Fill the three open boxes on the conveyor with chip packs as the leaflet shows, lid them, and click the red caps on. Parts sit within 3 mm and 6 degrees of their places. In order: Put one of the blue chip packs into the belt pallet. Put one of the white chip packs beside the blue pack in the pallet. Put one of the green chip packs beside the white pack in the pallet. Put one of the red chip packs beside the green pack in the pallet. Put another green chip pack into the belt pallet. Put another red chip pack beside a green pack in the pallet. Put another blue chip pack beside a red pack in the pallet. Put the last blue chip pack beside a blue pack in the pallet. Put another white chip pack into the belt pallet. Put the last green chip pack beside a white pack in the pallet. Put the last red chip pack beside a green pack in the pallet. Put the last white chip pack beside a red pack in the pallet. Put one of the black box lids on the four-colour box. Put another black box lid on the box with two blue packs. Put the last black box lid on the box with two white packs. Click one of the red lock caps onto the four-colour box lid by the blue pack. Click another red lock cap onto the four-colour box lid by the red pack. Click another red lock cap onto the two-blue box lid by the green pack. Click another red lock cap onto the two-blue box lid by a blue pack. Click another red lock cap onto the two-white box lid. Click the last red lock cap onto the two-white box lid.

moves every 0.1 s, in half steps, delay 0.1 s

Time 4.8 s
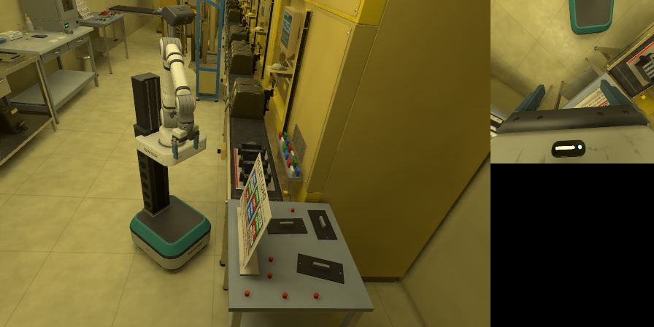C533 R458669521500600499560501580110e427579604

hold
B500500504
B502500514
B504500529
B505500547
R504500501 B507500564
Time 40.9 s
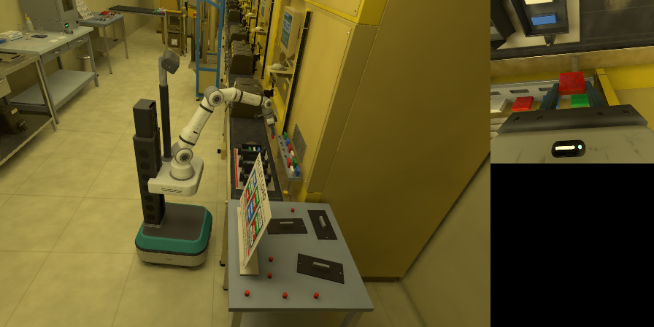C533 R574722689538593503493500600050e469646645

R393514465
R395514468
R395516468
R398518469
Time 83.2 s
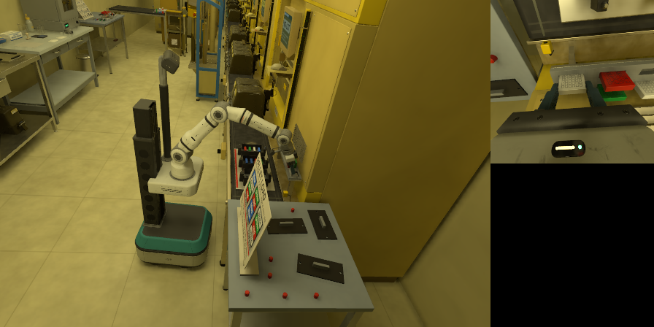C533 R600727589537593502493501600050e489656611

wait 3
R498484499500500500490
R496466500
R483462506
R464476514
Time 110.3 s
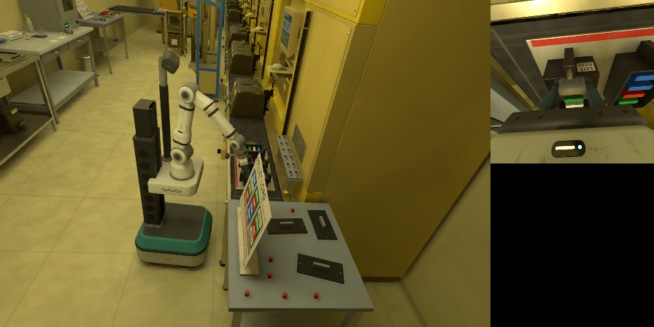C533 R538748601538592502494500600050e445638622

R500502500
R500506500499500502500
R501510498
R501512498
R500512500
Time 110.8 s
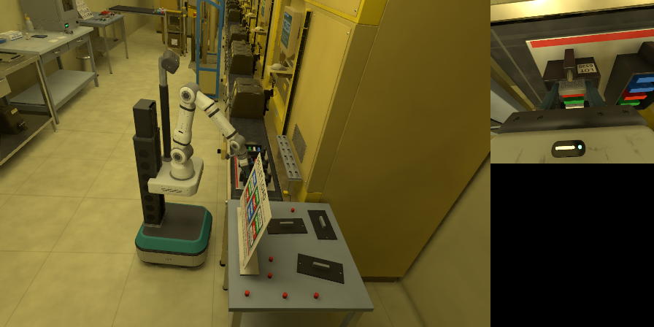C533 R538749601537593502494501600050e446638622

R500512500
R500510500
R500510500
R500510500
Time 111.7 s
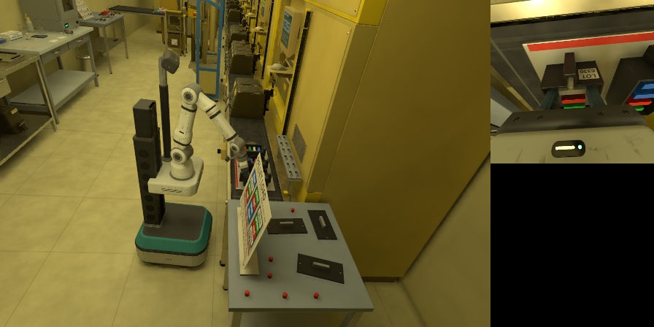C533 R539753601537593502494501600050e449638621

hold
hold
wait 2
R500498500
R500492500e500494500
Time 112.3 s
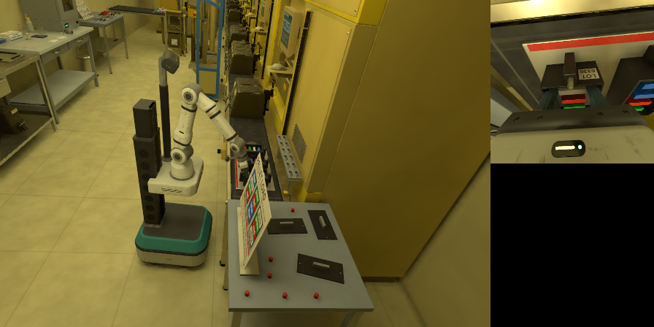C533 R539753601537593502494501600057e449638621

R500484500e500484500
R500476500e500474500
R499468502e500468500
R499460502e500460500
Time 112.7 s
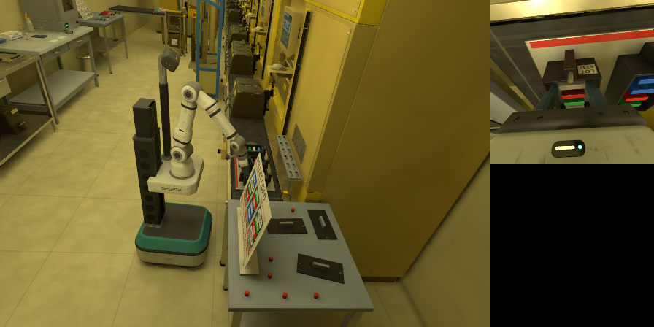C533 R539749601537593502494501600057e449636621

R498452499e497456501
R498446499e493454502
R500448500e495456502
R500450500e497456501
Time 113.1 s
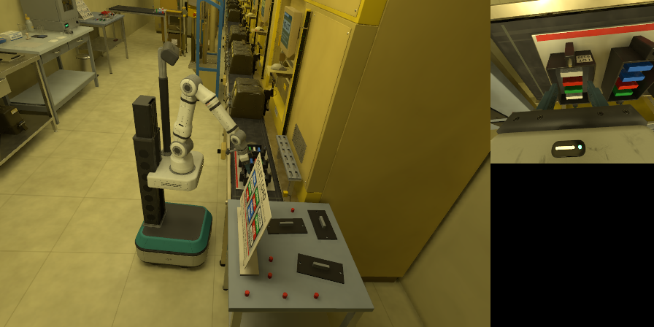C533 R538738601537593502494501600057e448625621

R501456498e500456500
R500456500e500456500
R500456500e500456500
R500458500e503456499
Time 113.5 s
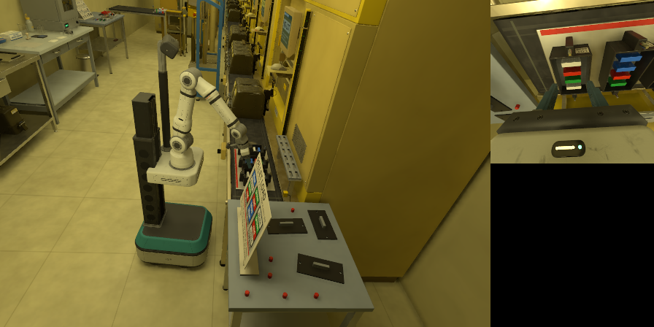C533 R538728601537593502494501600057e447615621

R500456500e503456499
R500454500e500456500
R500454500e500456500
R500454500e500456500
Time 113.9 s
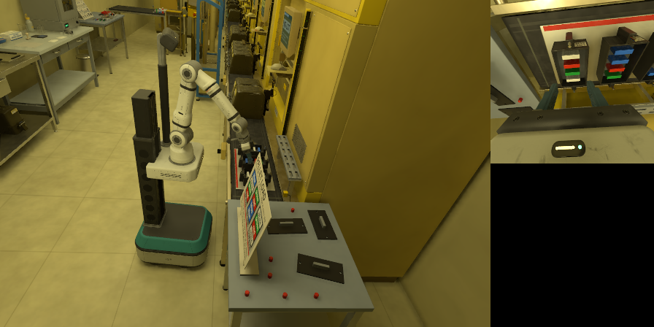C533 R538719601537593502494501600057e447606621

R500456500e503456499
R500454500e500456500
R500456500e503456499
R500456500e500456500
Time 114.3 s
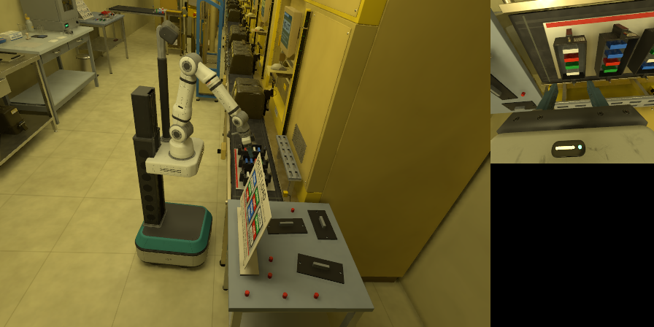C533 R538710601537593502494501600057e447597621

R500458500e503456499
R500456500e500456500
R500458500e503456499
R500454500e500456500
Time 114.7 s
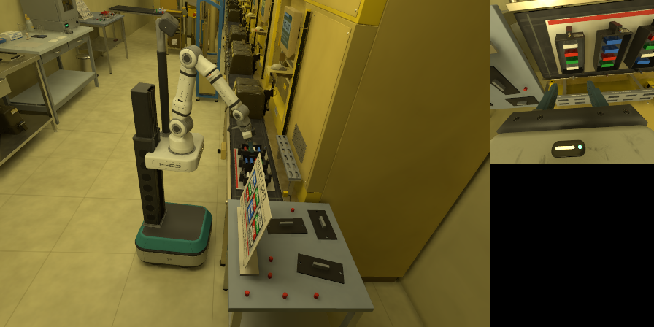C533 R538701601537593502494501600057e448588621

R500454500e500456500
R500454500e500456500
R500456500e500456500
R500458500e503456499
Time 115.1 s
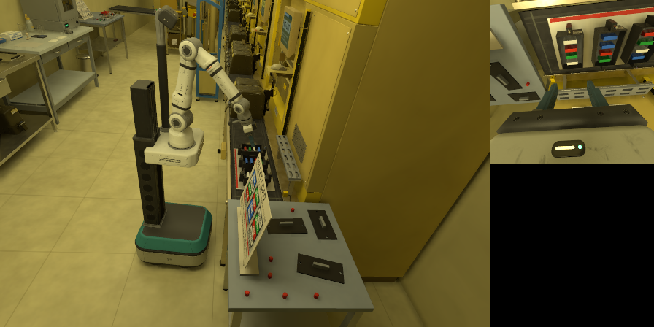C533 R538692601537593502494501600057e448579621

R500456500e503456499
R500454500e500454500
R500454500e500456500
R500456500e500456500
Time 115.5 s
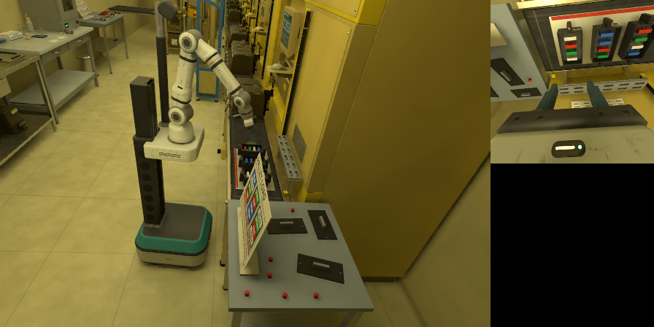C533 R538683601537593502494501600057e448570621

R500462500e505458498
R500472500e510460497
R500482500e507472498
R500490500e503488499
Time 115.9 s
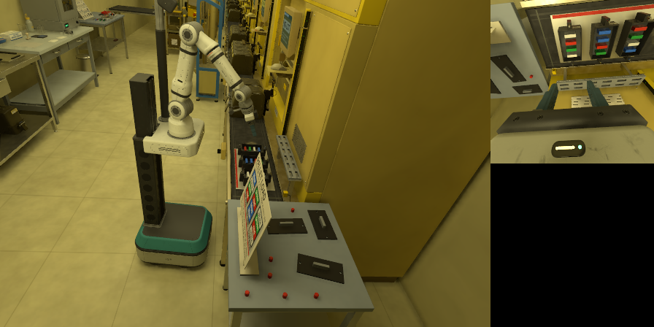C533 R539676601537593502494501600057e449562621

hold
hold
hold
hold
R505484491499502502500
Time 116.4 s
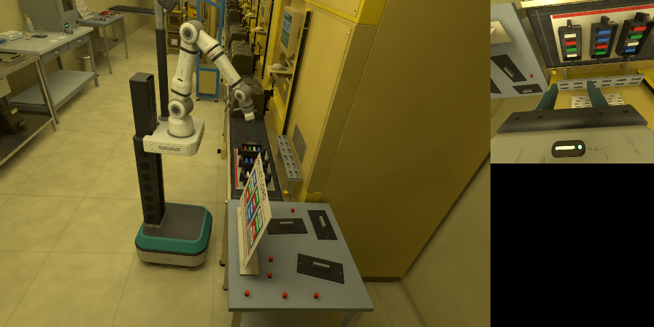C533 R539676601537593502494501600057e449562621

R514468480500504504500
R526448465500506506500
R534434455501508509500
R540426451501508509500
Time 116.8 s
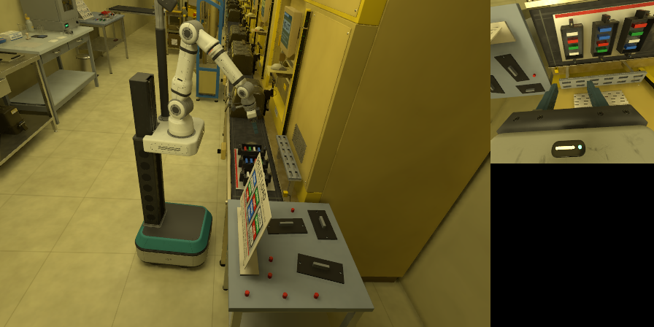C533 R542668596534594501497500600057e449562620

R537428454499508508500
R529444464499506508500
R518462477500504506500
R509482488
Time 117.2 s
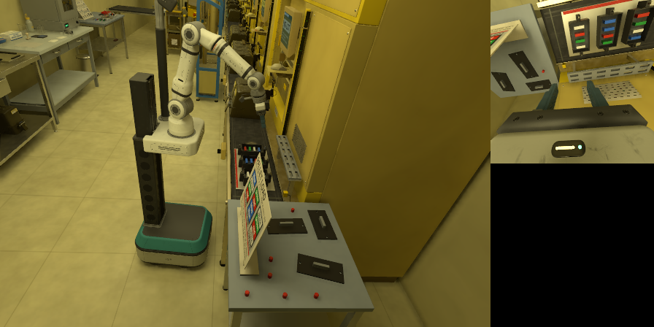C533 R549655587528596499502500600057e453562618

hold
hold
hold
B500500499
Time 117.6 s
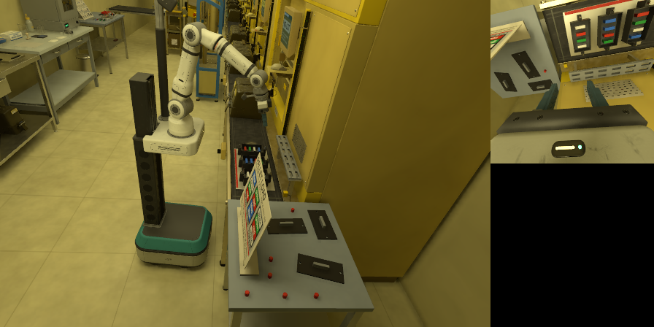C533 R550654586528596499502500600057e453562618

B500500495
B500500488
B500500479
R501500498 B500500470
B500500462
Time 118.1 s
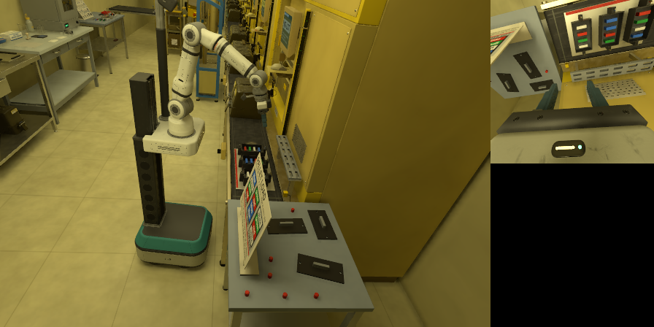C533 R548654583528596498505500600057e453562617

R501500498500502500500 B500499455
B500499447
R498498499 B500499439
B500498431
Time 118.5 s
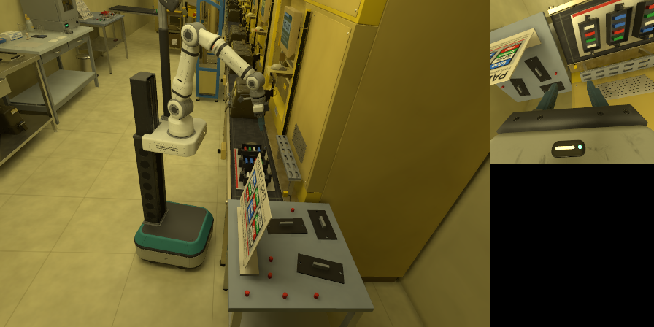C533 R544654572528596496514500599057e452562615

R499500497 B500498424
B500497415
B501497410
B501496404
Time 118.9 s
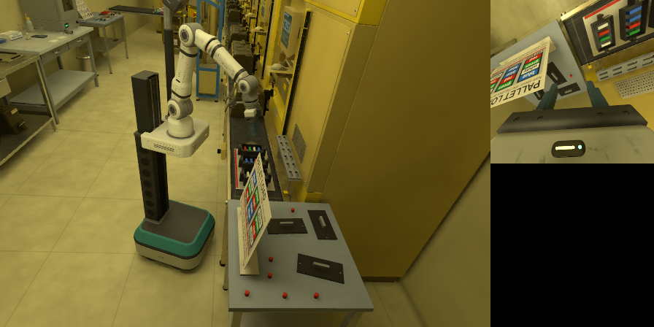C533 R533654552526596491531500595057e449562610

B500495398
R499500497 B499495391
B500493385
B501491381
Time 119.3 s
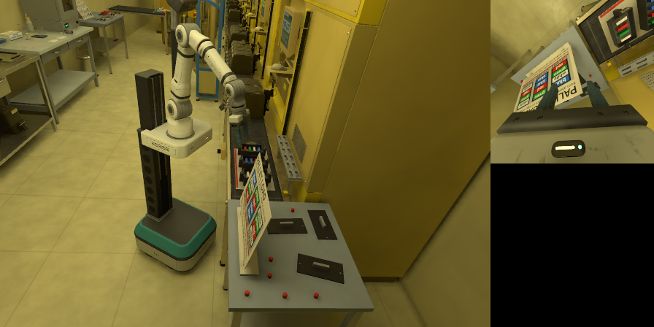C533 R514654530524596485550501586057e445562604

B502491382
B499493377
B502490374
B508483391
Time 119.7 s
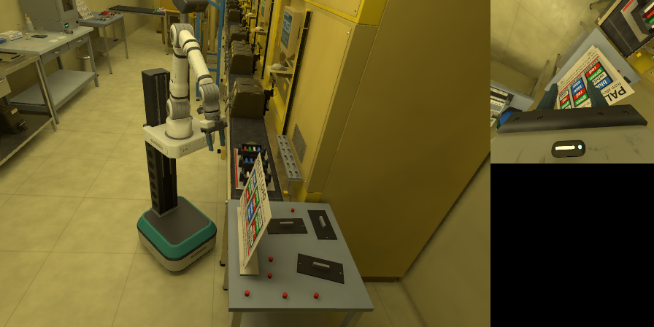C533 R482652509519596478574501568057e437562598

B504489405
B500493402
B503487403
B500484403
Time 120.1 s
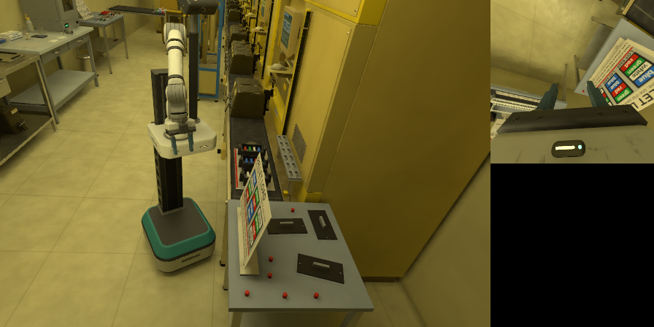C533 R453653495513596474588501548057e431562592

B495488395
B496485391
B500478404
B498479410
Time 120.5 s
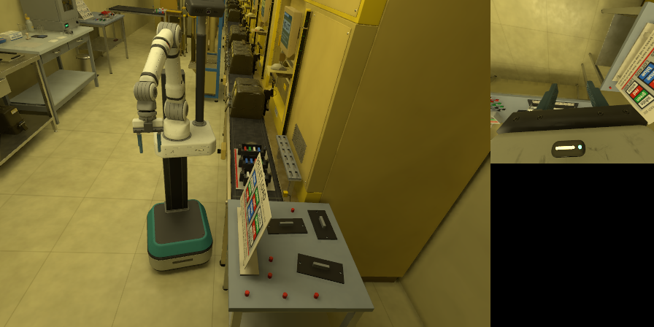C533 R417653489506596472597501524057e423562590

B495483410
B499479410
B499473425
R485512483 B496477428
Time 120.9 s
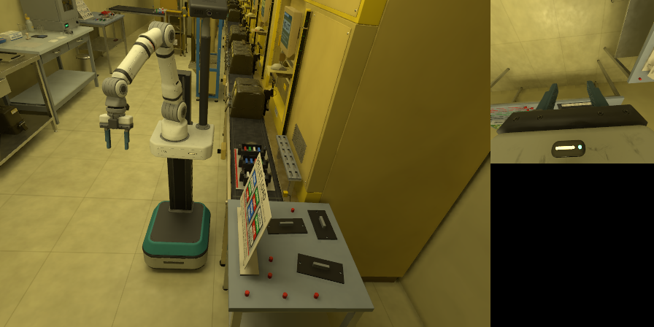C533 R390653492500596472600501503057e417562590

B496478424
B499473429
B499472431
B498474429
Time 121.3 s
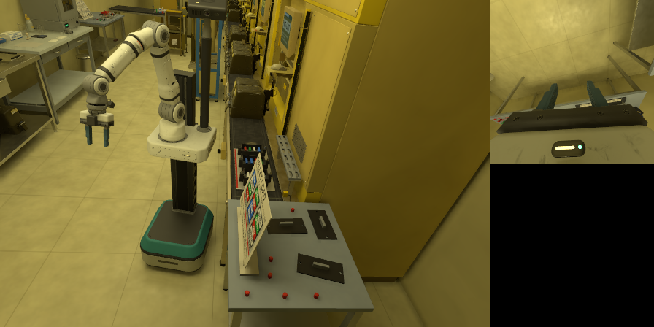C533 R367655498496596473599500486057e412563591

B500472430
B503469441
B503470447
B504471451
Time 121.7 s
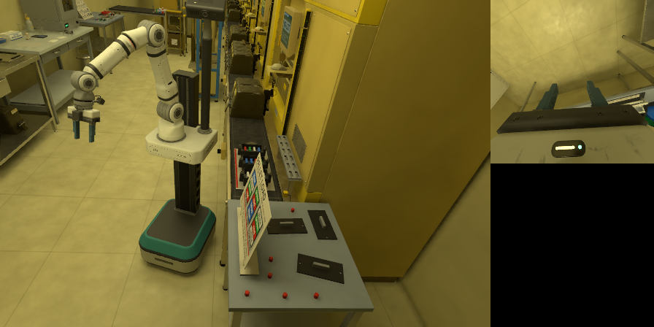C533 R352655507492596474596500473057e408563593

R509494504 B505469462
B506468477
R498504495 B504469484
hold
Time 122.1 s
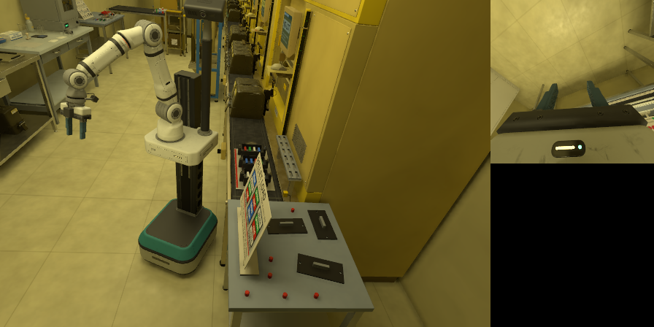C533 R344654512490596474594500466057e406563594

B506468497
B512468502
B519468514
R502502494500498500500 B525470530
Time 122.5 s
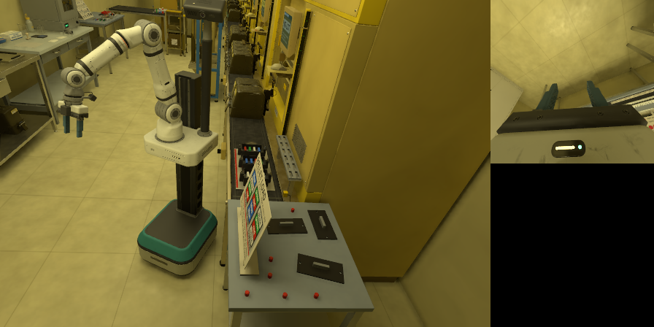C533 R340654511489596474593500463057e403562591

B530470540
B536472551
B541473561
R501502496 B546475568
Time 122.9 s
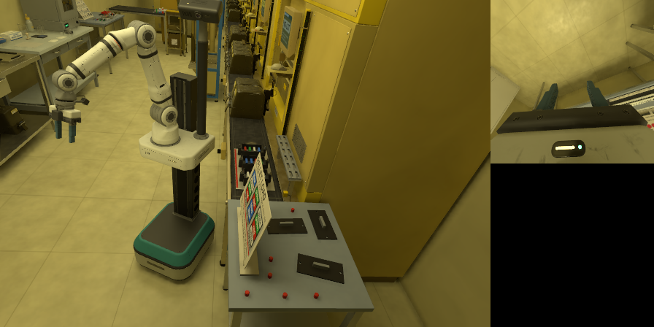C533 R340654497490596473594500467057e400562579

B550476573
R501500498 B553478578
B555480582
B556482584
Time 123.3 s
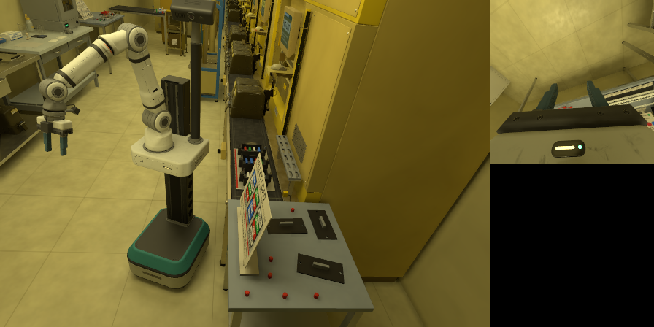C533 R344654472493596473597500475057e397562559

B557484586
B558487586
B557489585
B554490584
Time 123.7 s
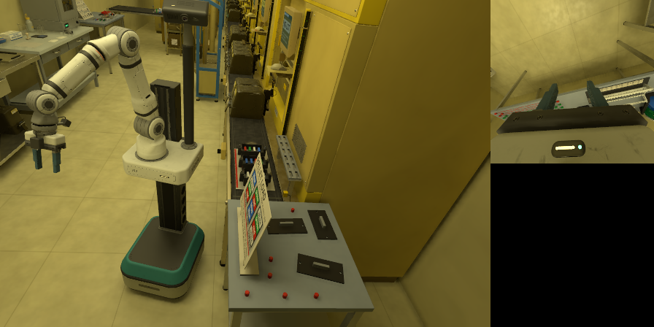C533 R353654444496596472599500486057e396562537

B550492579
R501498503 B545494575
B540495571
R502500501 B534496565
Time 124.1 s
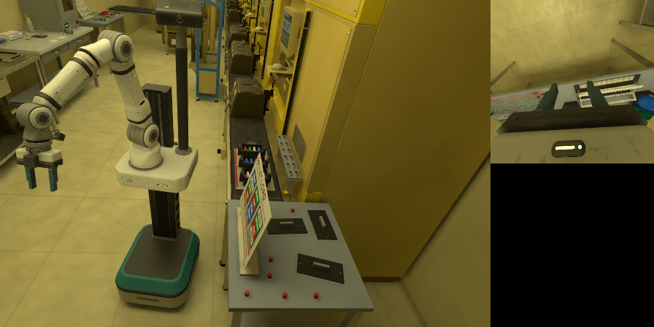C533 R362654425498596472600500495057e396562523

B528497558
B521498549
B515499540
R499500502
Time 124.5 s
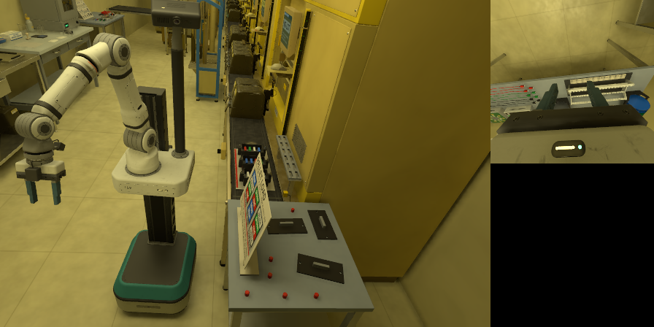C533 R373654411501596472600500504057e398562510

B503501523
B503502521
B505502525
B506502531
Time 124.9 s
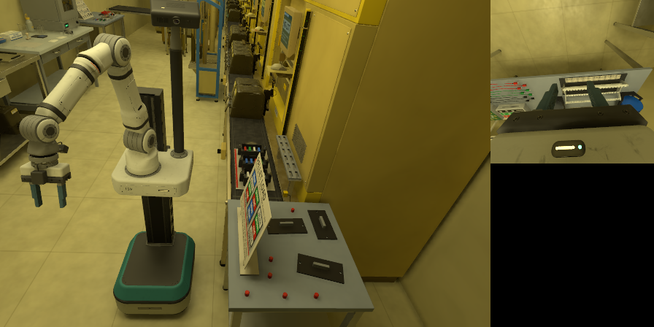C533 R378654408502596472600500508057e399562508

B508502540
R499498502 B510503549
B512503558
B513504567
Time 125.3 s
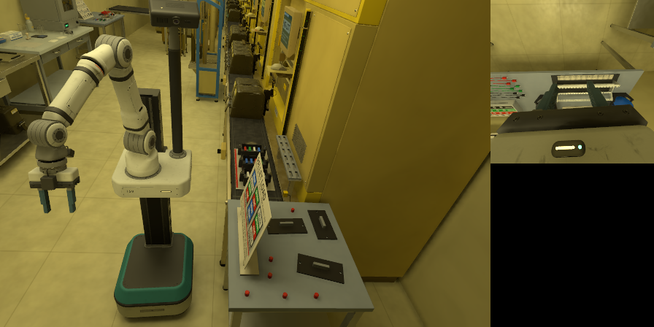C533 R390654402504596472599500517057e403562504

B516505575
R503500499 B518506581
B519506586
B519506591
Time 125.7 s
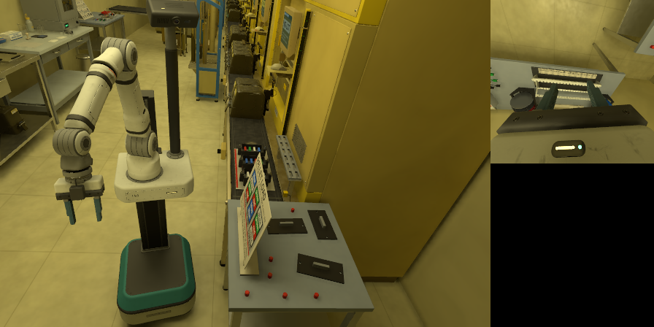C533 R416654395509596473594501533057e410562497

B521509595
R502500501 B523511595
B523510594
B523509595
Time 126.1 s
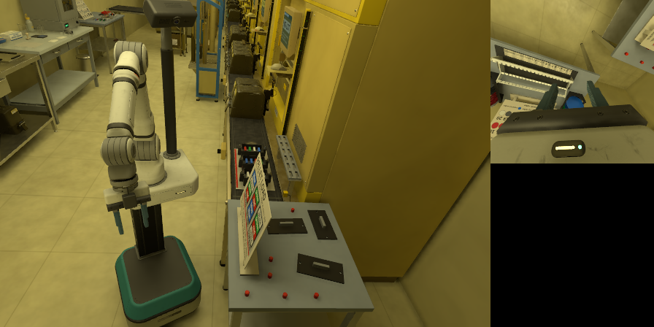C533 R453654393515596477583501556057e422562491

B526514593
B528516592
B523512590
R482494502 B524514592
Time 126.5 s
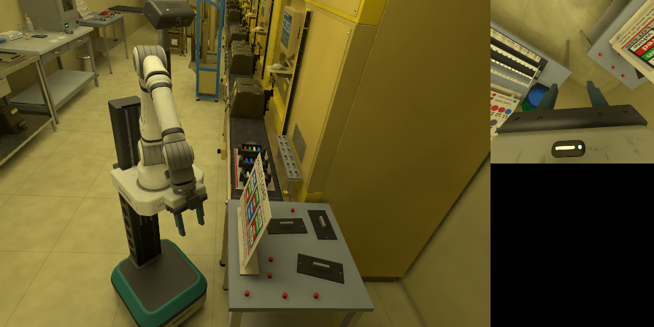C533 R490655399520596481568501574057e433562487

B526521580
B525520583
B521516584
B524521580
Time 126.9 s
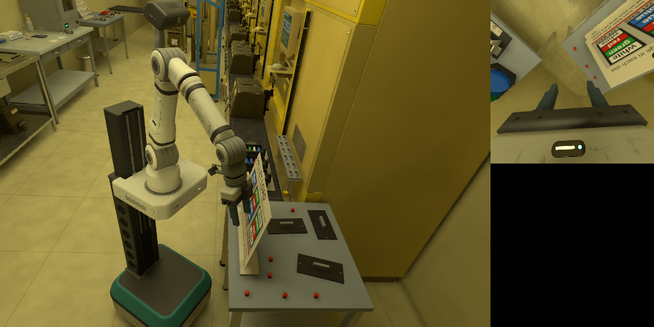C533 R526654417525596487544500590057e451562485

B524525574
B520521574
B519521574
B521527562
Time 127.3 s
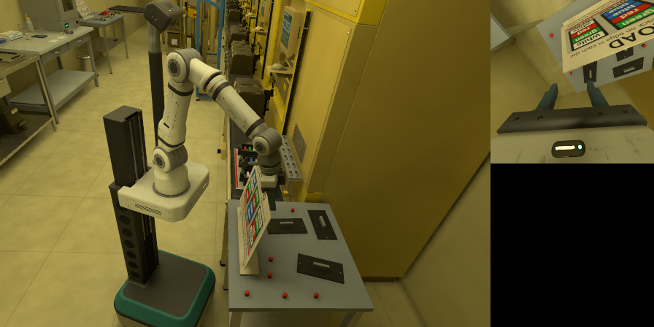C533 R552653436528596493523500597057e465562488

B516527560
B512524558
B511528549
B510532536
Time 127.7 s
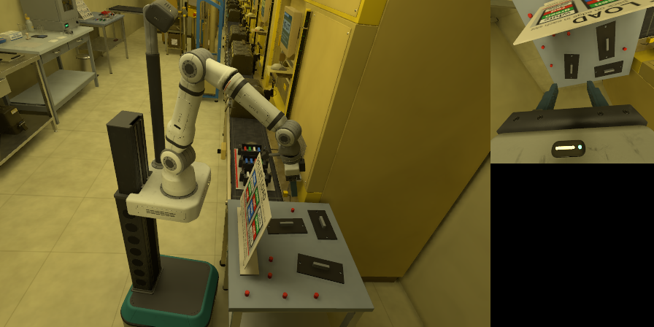C533 R570653456529596498506500600057e476562492

B507530534
R496498494 B505530530
R491496490 B504533519
B502534512
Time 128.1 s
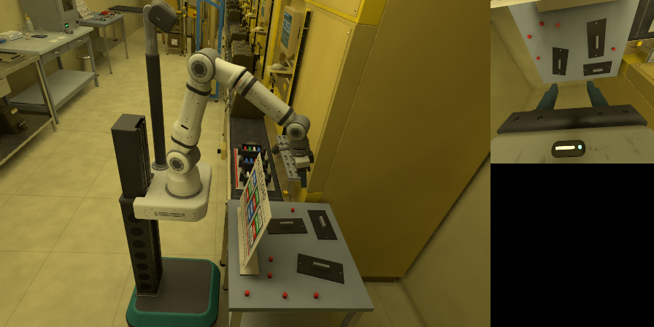C533 R580654469528596501496500600057e481562494

R503502503 B500534508
hold
hold
hold
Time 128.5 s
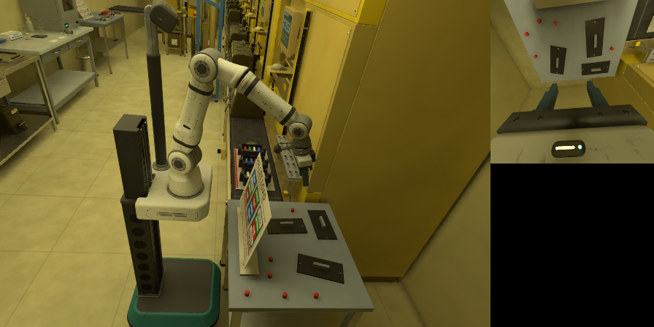C533 R580654470528596501495500600057e482562494

hold
hold
hold
hold
